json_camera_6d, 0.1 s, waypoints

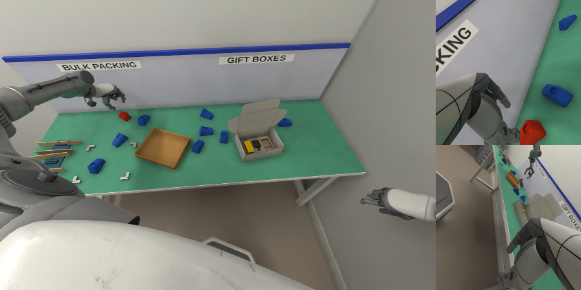R 517 205 575, 10 36 93, -86 -44 27, 25, tips 14 22 134, 16 80 135, 7 47 80, -11 43 71. L -506 -209 884, -6 42 91, -56 73 -38, 27, tips 14 -21 134, 17 -80 136, 7 -47 80, -11 -44 71. Base. Head 20 54. Camera 700, 0 -59 -81
{"right": {"position": [0.517, 0.205, 0.575], "rotation": [-0.503, 0.823, -0.266, -0.858, -0.438, 0.269], "gripper": 0.025, "thumb": [0.014, 0.022, 0.134], "index": [0.016, 0.080, 0.135], "middle": [0.007, 0.047, 0.080], "ring": [-0.011, 0.043, 0.071]}, "left": {"position": [-0.506, -0.209, 0.884], "rotation": [0.823, 0.536, -0.187, -0.564, 0.734, -0.378], "gripper": 0.027, "thumb": [0.014, -0.021, 0.134], "index": [0.017, -0.080, 0.136], "middle": [0.007, -0.047, 0.080], "ring": [-0.011, -0.044, 0.071]}, "base": [0.000, 0.000, 0.000], "head": [0.351, 0.937]}

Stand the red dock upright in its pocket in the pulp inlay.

{"right": {"position": [0.518, 0.205, 0.575], "rotation": [-0.502, 0.824, -0.263, -0.859, -0.438, 0.265], "gripper": 0.026, "thumb": [0.014, 0.022, 0.134], "index": [0.016, 0.079, 0.135], "middle": [0.007, 0.047, 0.080], "ring": [-0.011, 0.044, 0.071]}, "left": {"position": [-0.506, -0.197, 0.902], "rotation": [0.850, 0.503, -0.156, -0.520, 0.754, -0.400], "gripper": 0.027, "thumb": [0.014, -0.020, 0.134], "index": [0.017, -0.080, 0.136], "middle": [0.007, -0.047, 0.080], "ring": [-0.011, -0.044, 0.071]}, "base": [0.000, -0.001, 0.000], "head": [0.349, 0.937]}
